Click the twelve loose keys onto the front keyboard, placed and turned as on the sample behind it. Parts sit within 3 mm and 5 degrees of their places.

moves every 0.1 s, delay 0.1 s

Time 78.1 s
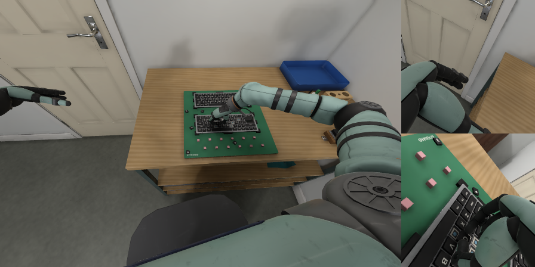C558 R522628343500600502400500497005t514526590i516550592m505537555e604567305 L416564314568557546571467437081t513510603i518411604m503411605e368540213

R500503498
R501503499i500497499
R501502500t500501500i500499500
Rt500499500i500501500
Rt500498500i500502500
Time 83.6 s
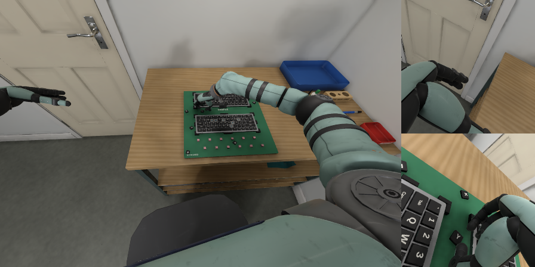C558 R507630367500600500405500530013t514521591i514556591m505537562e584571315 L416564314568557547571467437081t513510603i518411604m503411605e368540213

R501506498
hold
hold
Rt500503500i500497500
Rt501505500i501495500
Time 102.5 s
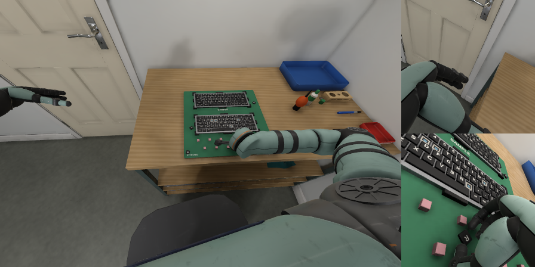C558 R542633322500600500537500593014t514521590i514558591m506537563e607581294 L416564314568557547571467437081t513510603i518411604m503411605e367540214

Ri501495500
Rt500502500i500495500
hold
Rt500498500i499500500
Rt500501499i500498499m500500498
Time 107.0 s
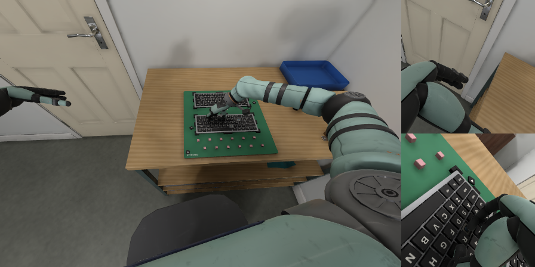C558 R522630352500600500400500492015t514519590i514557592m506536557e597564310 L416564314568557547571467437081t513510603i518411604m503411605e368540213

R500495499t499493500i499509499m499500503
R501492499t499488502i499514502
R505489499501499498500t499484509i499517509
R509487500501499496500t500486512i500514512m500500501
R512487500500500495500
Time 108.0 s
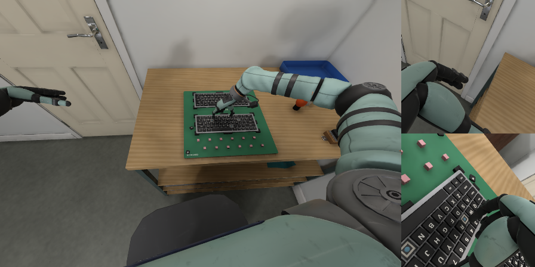C558 R530623353511599501401512492046t513499603i513580603m505536562e600557310 L416564314568557547571467437081t513510603i518411604m503411605e367540213

hold
hold
R505502499
R510506499
R507507499
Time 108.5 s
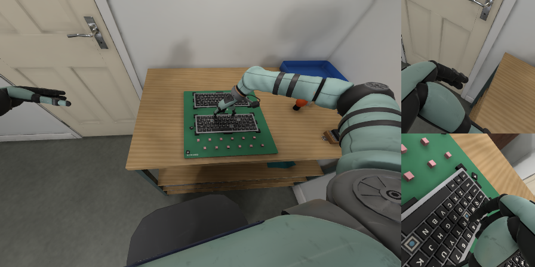C558 R532624353512599502401512491047t513499603i513580603m505536562e601557310 L416564314568557547570467437081t513510603i518411604m503411605e368540213

R502506499
R501506500
R501508499
R501511499i500500501
R501513500i500501501
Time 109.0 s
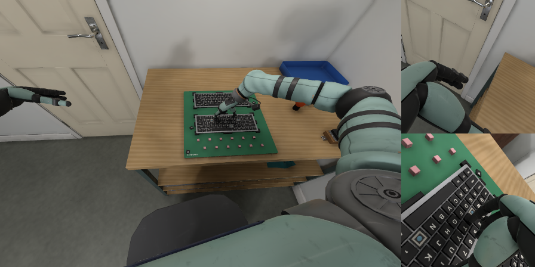C558 R533627354510599502401510492046t513499603i512579602m505536562e601559310 L416564314568557547571467437081t513510603i518411604m503411605e367540214

hold
Ri500503501
hold
R503512500i500504501
R503510500t500502498i500500497
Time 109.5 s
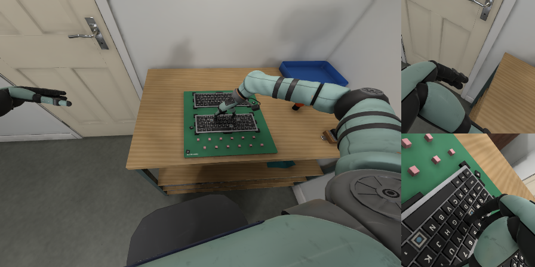C558 R532627354508600502401508491046t513499603i513578603m505536562e601560310 L416564315568557547571467437081t513510603i518411604m503411605e367541215

R503501500t500506493i500493490
R500491499500499495500t500512488i501489489
R491484490500492498500t500512490i501488492
R482485478500484500500t500510494i501490497
R474489470500478501500t501509498i501491499
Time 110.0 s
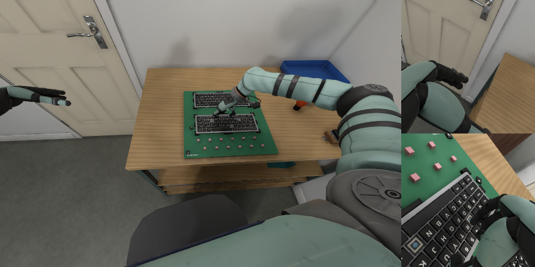C558 R530623350510599502402511483028t513511592i513567592m505536562e601558308 L416564314568557546571467437081t513510603i518411604m503411605e367540213

R468493466499473502500t500505499i500495499e481503512
R464497464498469502500i500495500
R461500462498467503500i500497500
R461503460498466503500t500501500
R461505459497467502500t501502500
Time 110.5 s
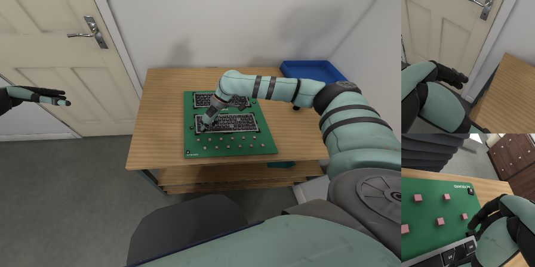C558 R511622331504600505426506432017t513517590i514558592m505536562e590561315 L416564314568557547571467437081t513510603i518411604m503411605e368540213

R463507462497469502500t501504500
R467510465497471502500t500502499i500497499m500500499
R472511471498476501500t500502500i500499500m501500500
R478511477498481501500i500498500
R489506487499489501500i500501500m500500501
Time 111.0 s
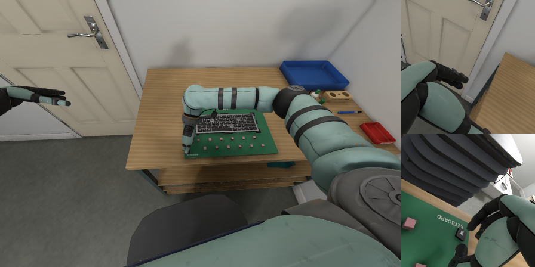C558 R492627312500600501472501404013t514521590i514556591m505536562e567569320 L416564314568557547571467437081t513510603i518411604m503411605e368540213

R498501496t500501500
R501499499500500500500
hold
R502499499
R503502499500499500500
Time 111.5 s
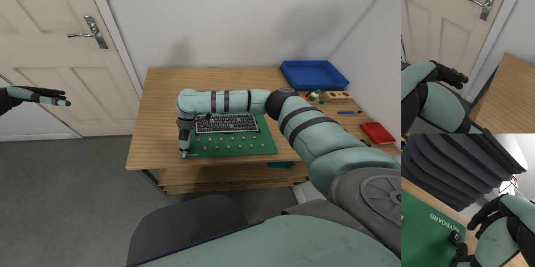C558 R490629310500600500478500402012t514522590i514557591m505536563e562570320 L416564314568557547571467437081t513510603i518411604m503411605e368540213

R504505498
R503507498500499500500
R502506499
R502503500
hold
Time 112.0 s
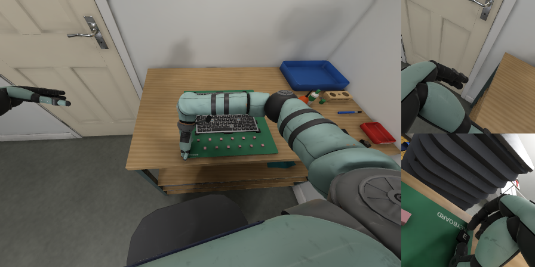C558 R491632310500600500480500402012t514522590i514557591m505536563e562572319 L416564314568557547570467437081t513510603i518411604m503411605e368540213

hold
Rt501502500i500497500
R501499499t501505500i501495500
hold
Ri500495500
Ri500495500
Rt500501500i500495500
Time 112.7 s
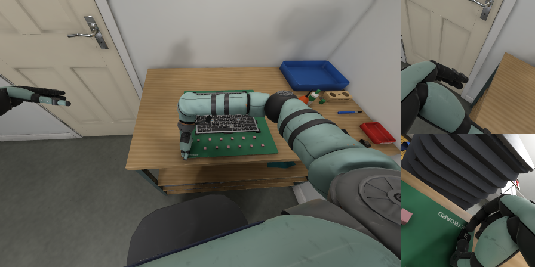C558 R491632310500600500480500402006t515526590i515553591m505536563e562572319 L416564314568557547570467437081t513510603i518411604m503411605e368540213

Rt499498500i500499500
Rt500500499i501498499m500500498
R501499500t500502498i500498498m500500497
R501497500t501504498i501496498
R501494499m500500497
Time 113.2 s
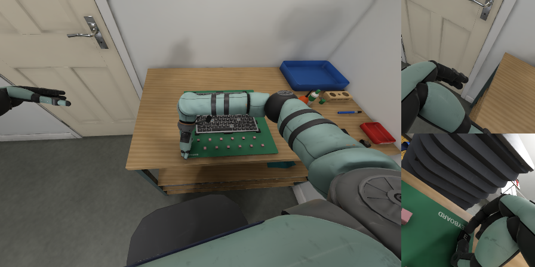C558 R491632310500600500480500402005t515526590i515550591m505536561e562572319 L416564314568557547570467437081t513510603i518411604m503411605e368540213

R501492499m500500497
R501491499
R501491499t500504499i500497499m500500497
R501491499
hold
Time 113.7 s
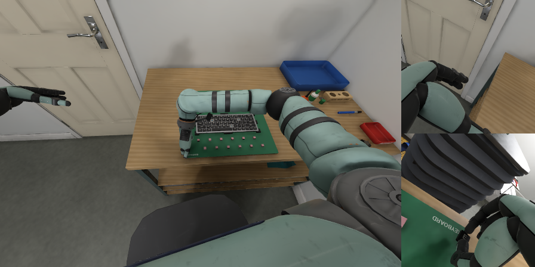C558 R491628310500600500480500402005t515526590i515550591m505536557e563570320 L416564314568557547570467437081t513510603i518411604m503411605e368540213

Ri501496499m500501498
hold
hold
R504497504500509500500
R507496509500519500500
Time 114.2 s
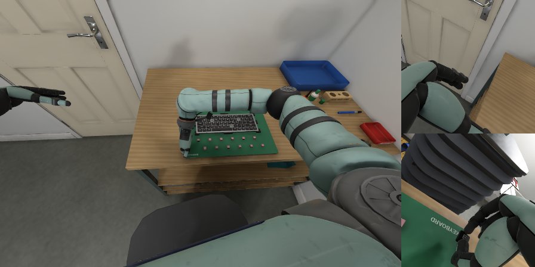C558 R491627310500600500478500402005t515526590i516550592m505537554e563570320 L416564314568557547570467437081t513510603i518411604m503411605e368540213

R510496512500525501500e526496497
R512496514500529501500
R513496516500533500500
R513496518500537500500
R514496520500540500500
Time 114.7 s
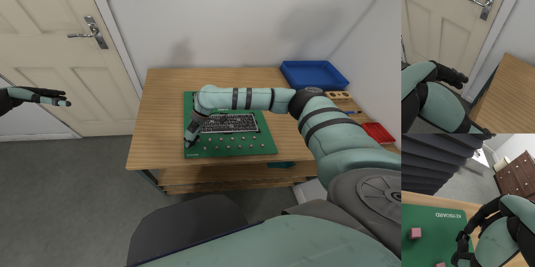C558 R497626318500600500430500429005t515526590i516550592m505537554e577568318 L416564314568557547570467437081t513510603i518411604m503411605e368540213

R515497521500542500500
R516497521501543500500
R516498522501544500500
R515499522500545501500
R515499522500546501500
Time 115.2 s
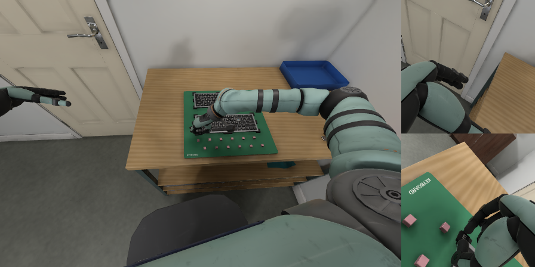C558 R505625331501600500400501504005t515526590i516550592m505537554e594563313 L416564314568557547570467437081t513510603i518411604m503411605e367540213

R515500522500545500500t502504499i500496498
R515501521501544500500
R514502521501542500500
R513503520501539499500
R513503518501536499500
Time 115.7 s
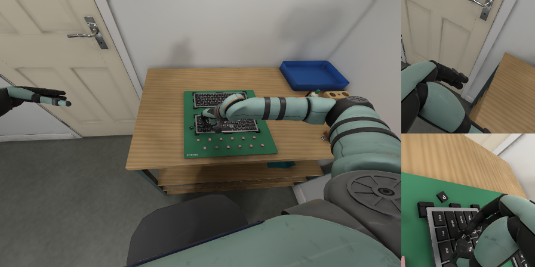C558 R512626343500600499435500576005t516526591i515549592m505537554e599566308 L416564314568557547571467437081t513510603i518411604m503411605e367540214

R512502516501533499500
R510502514500529499500
R508502511500524499500
R506502508501517499500
R504501505501511499500
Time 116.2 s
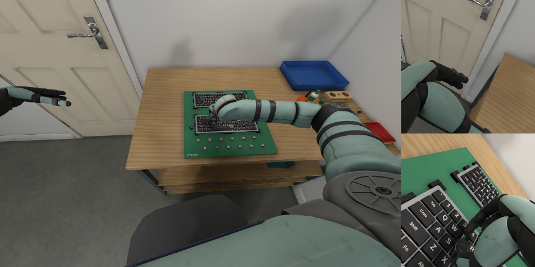C558 R518628351500600499484501599005t516526591i515549592m505537554e594573309 L416564314568557547571467437081t513510603i518411604m503411605e368540213

R503502502500506500500
R501503500500502500500
R500503499
R500503499t500503498i501497498
Rt500501500i500499500
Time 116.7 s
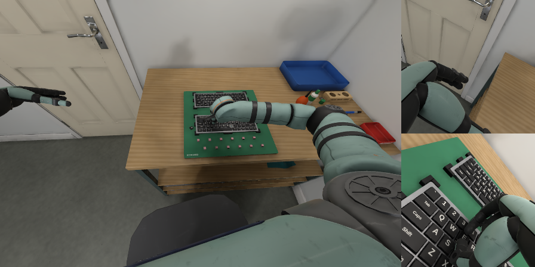C558 R518630352500600500492500600005t516526591i515549592m505537554e592575309 L416564314568557547571467437081t513510603i518411604m503411605e368540213

Rt500499500i500501500
Ri500502500
Rt500498500i500503500
Rt500496500i499504500
R501499499t499493501i498508501m500500501
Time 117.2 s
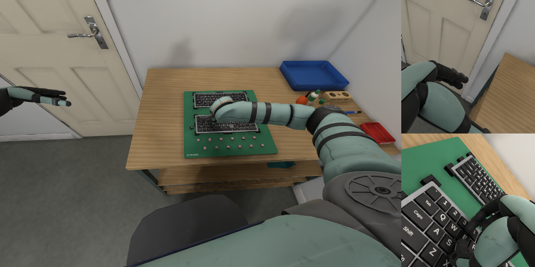C558 R518631352500600500492500600006t516525590i515551591m505537554e592575309 L416564314568557547571467437081t513510603i518411604m503411605e368540214

Rt498493501i498508501m500499504
Rt498494500i499508500m500500505
Ri499506500m500500505
Rt498494499i499507500m500500504
R501496500t497489499i498512500m500500503
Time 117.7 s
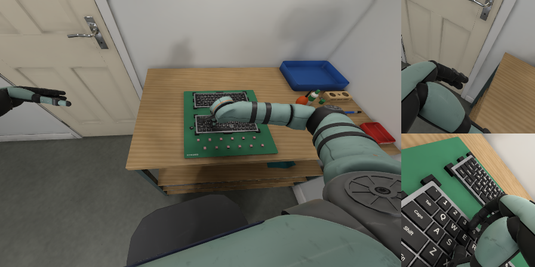C558 R518630352500600500492500600019t514517590i514560591m505537559e592575309 L416564314568557547571467437081t513510603i518411604m503411605e368540214

R501492499t498488504i498519502
R501489494498500500500t500487510i499518509
R501487490496500500500t501488512i500510511m500500501
R502487487495500499500t501493508i501503509
R502488485494500499500
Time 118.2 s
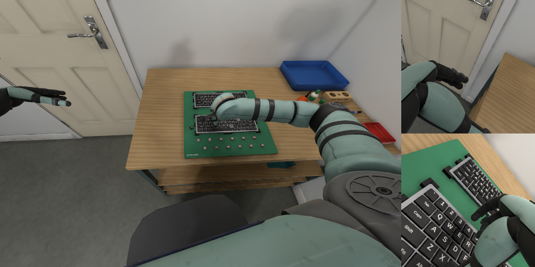C558 R519626349500600496492504600047t513500601i512582601m505537562e593573310 L416564314568557547570467437081t513510603i518411604m503411605e368540213

R502491487494500500500t500500501
R501494489495500500500
R501496493
hold
hold
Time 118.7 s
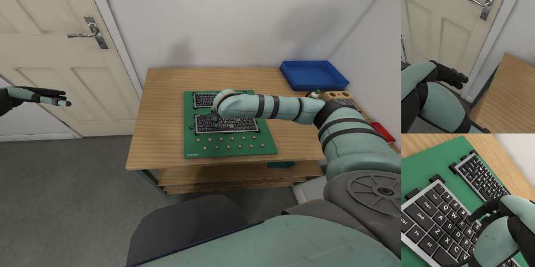C558 R519623343501599488492512599047t513499603i513580603m505537562e594570310 L416564314568557547571467437081t513510603i518411604m503411605e368540213

R500502494
R500506490
R500507493
R500506497
R500506499
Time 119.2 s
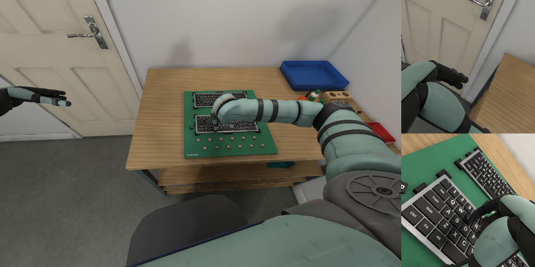C558 R519626341501599488492512599047t513499603i513580603m505537562e594572310 L416564314568557547571467437081t513510603i518411604m503411605e368540213

R501508499
R501511499
R501512499
R502512500
Ri502499501
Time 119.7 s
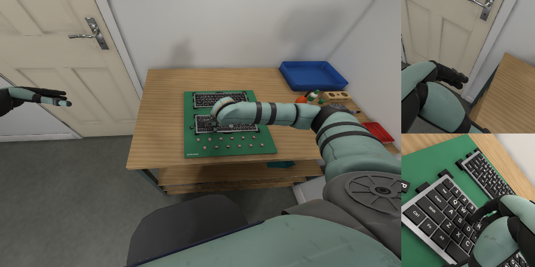C558 R518627342501600492492508599047t513499603i511580602m505537562e594574310 L416564315568557547570467437081t513510603i518411604m503411605e367540215

hold
Ri503499502
R502509499t500501498i502497498
R502500499t500506493i502491491
R501490499t500512488i502487489
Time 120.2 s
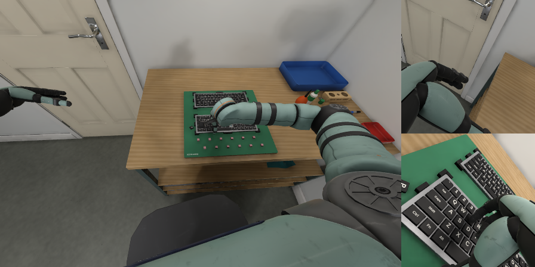C558 R519627342501600492492508599046t513500602i512580601m505537562e594574310 L416564315568557547571467437081t513510603i518411604m503411605e367540215

R494484500498499500500t500512490i501488492
R488486498500498500500t500510493i500490496
R482490497502497500500t501509497i501491499
R477494497503496500500t501505499i501495499
R475499498503495501500t500503500i500496500
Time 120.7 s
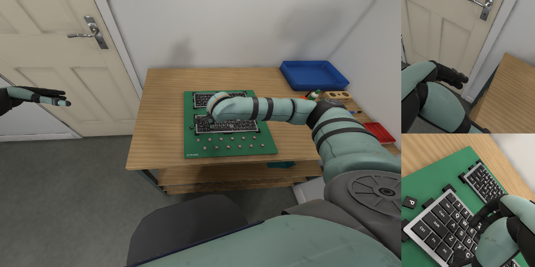C558 R512622341501600491489509599021t514515590i514561592m505537562e590572312 L416564314568557547571467437081t513510603i518411604m503411605e368540214

R474504499504495501500t500501500i500498500
R475507500504496501500
R477509499504496501500t500502500
R481511498504497501500t500501500i500498500
R485512498503498501500t500503499i501496499m500500498
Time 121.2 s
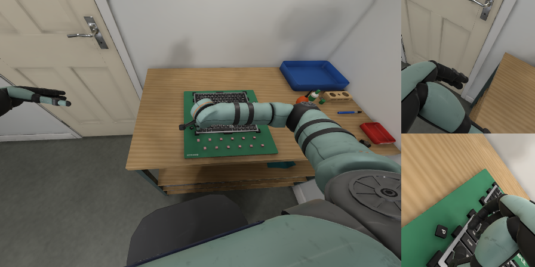C558 R498626341501600498480502598017t514518591i514558591m505537562e579577314 L416564314568557547571467437081t513510603i518411604m503411605e368540213

R492508499t500501500i500499500m500499500
R498502499500499500500t501502500i500501500
R501499499t500501500m500500501
hold
hold
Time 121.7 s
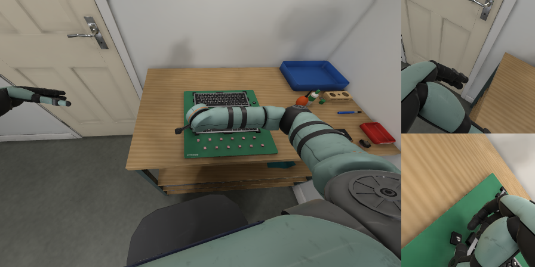C558 R495629341501600500479500598014t514521590i514558591m505536562e575580314 L416564314568557547571467437081t513510603i518411604m503411605e368540213

hold
R499502499
R498506499
R499507499e498501500
R501506499
R501503499
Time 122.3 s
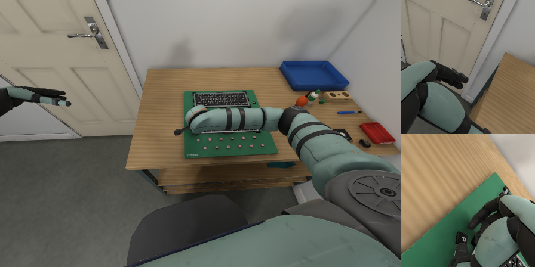C558 R494631341501600500479501598014t514521590i514558591m505537562e574581314 L416564314568557547571467437081t513510603i518411604m503411605e368540213

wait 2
Rt500502500i500498500
Rt501504500i501495500
hold
Rt500504500i500495500
Ri500495500
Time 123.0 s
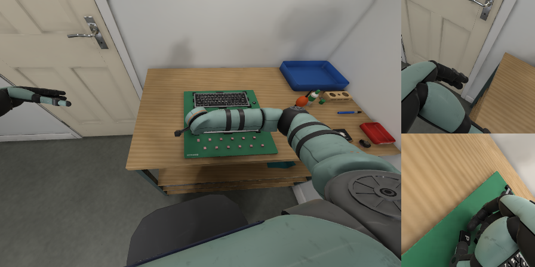C558 R494632340501600500479500598009t515524590i515554591m505537562e574582314 L416564314568557547570467437081t513510603i518411604m503411605e368540213

hold
Rt500498500i500499500
Rt500500499i500498499m500500499
Rt501501499i501497498m500500497
R501496499t501503499i501496498
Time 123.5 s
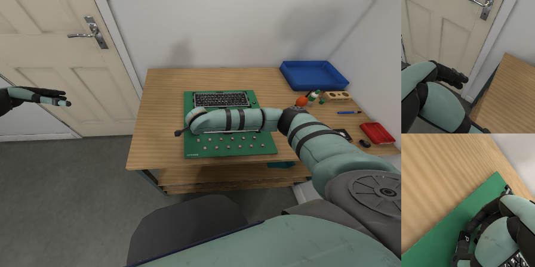C558 R494632340501600500479500598007t514525590i515551592m505537562e574582314 L416564314568557547571467437081t513510603i518411604m503411605e368540213

R501493499m500500497
R501492500t500503499m500500497
R501491500
R501491499i500497500m500500497
R501491499
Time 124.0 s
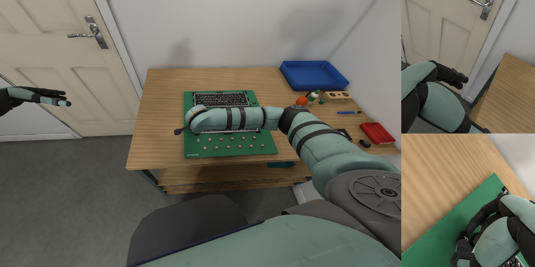C558 R494629341501600500479500598005t515526590i516550591m505537557e574580314 L416564314568557547570467437081t513510603i518411604m503411605e368540213

Rt500504499i500496499m500500498
hold
hold
R514496502501490500500
R529494506500480500500
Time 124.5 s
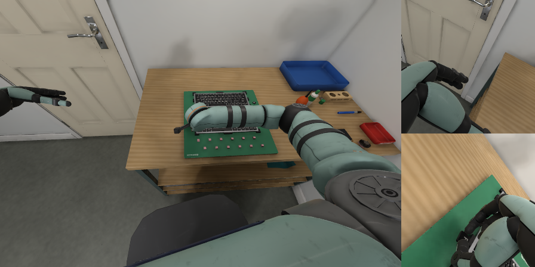C558 R495628341501600500476500597005t515526590i515550592m505537555e578578314 L416564314568557547570467437081t513510603i518411604m503411605e368540213

R541494508499473501500
R548494510499467501500
R552495511500463500500
R553497511500462500500e539454484
R550499511499465500500
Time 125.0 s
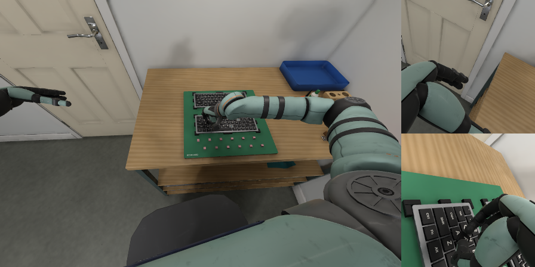C558 R516626345501600500431501572005t515526590i515550592m505537555e601565307 L416564314568557547570467437081t513510603i518411604m503411605e367540213

R545500513500469501500
R543502512500471501500e512504488
R542504510500470500500e508518489
R538504508500472500500
R528502505500479501500
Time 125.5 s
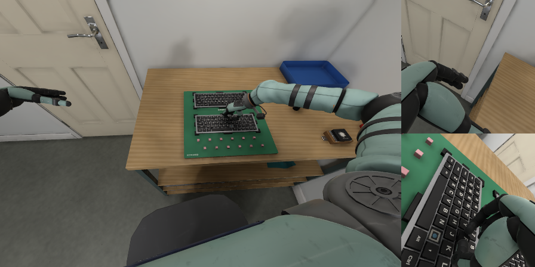C558 R541627352501600500402501519005t515526590i515550592m505537555e611557300 L416564314568557547570467437081t513510603i518411604m503411605e367540213

R517502503500486501500
R508504501500493500500
R502504499
R500503499500500499500
R500502499t500503499i500497499
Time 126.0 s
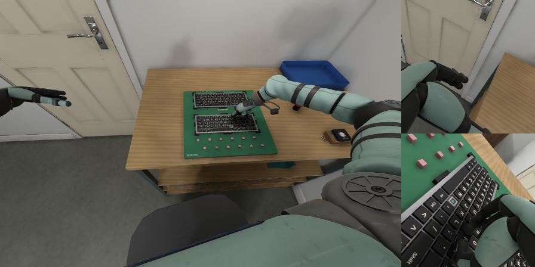C558 R550630354499600500400499496005t515526590i515550592m505537555e610561300 L416564314568557547571467437081t513510603i518411604m503411605e367540213

Rt500501500i500499500
Rt500499500i500501500
Rt500498500i500502500
Rt500497500i500503500
Rt500496500i500504500
